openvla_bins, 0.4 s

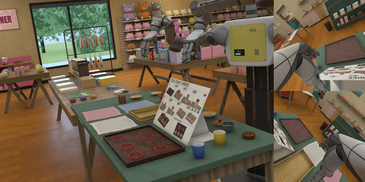R 99 -246 1901, 11 97 21, -70 23 -68, 104, tips 9 -10 133, 25 112 135, 7 113 135, -11 113 131. L 281 -166 1495, 11 97 22, 70 -23 68, 104, tips 9 10 133, 25 -112 135, 6 -113 135, -11 -113 131. Base. Camera 593, -11 -97 -21

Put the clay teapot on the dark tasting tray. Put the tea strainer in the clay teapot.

128 128 127 128 128 128 255 128 128 128 128 128 128 128 128 128 128 128 128 128 129 128 128 128 128 255 128 128 128 128 128 128 128 128 128 128 128 128 128 128 122
